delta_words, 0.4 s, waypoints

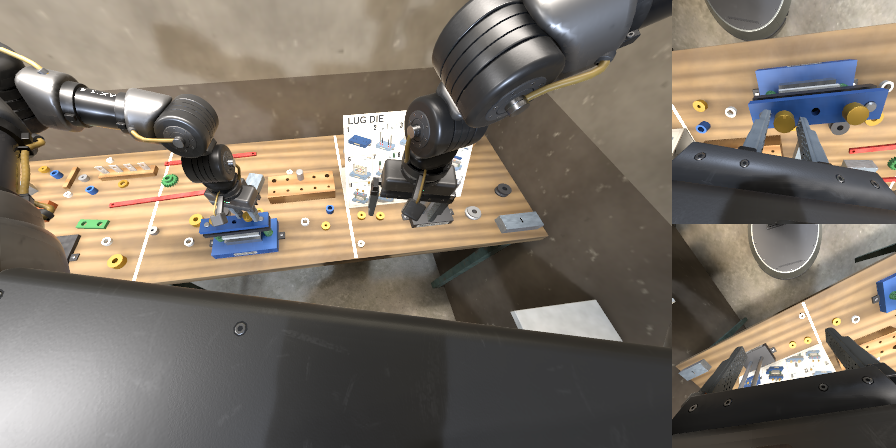R 133 397 245, 0 100 0, -99 0 12, 110. L -245 546 326, 1 100 3, -98 0 21, 37. Base. Camera 694, 0 88 48, 100 0 0

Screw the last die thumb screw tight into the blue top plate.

R right 0 L right 0 tipaway 0 close 37 B500500500
